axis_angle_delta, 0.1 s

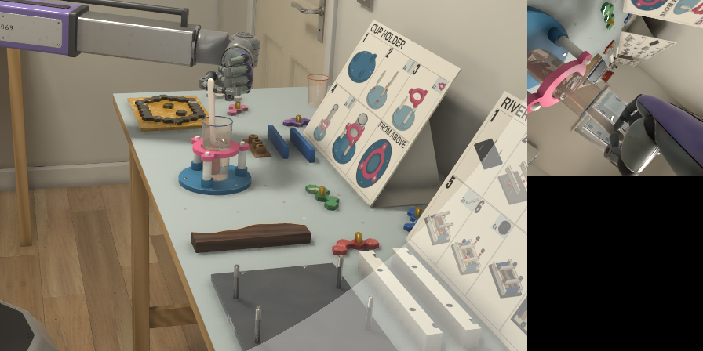R 700 -283 189, -69 -73 -2, 73 -69 0, 0, tips 18 37 104, 19 58 104, 7 33 70, -8 29 64, -17 31 56. Base. Camera 818 -1888 659, 0 93 -37, 100 2 4

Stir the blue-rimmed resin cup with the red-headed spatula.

position: 0.0 -2.5 0.0; rotation: -0.03 0.26 -0.96 0.2; thumb: -0.1 0.2 -0.2; index: 0.1 -0.6 -0.3; middle: 0.0 0.0 0.0; ring: 0.0 0.0 -0.1; little: 0.1 0.0 0.1
base: 0.0 0.0 0.0
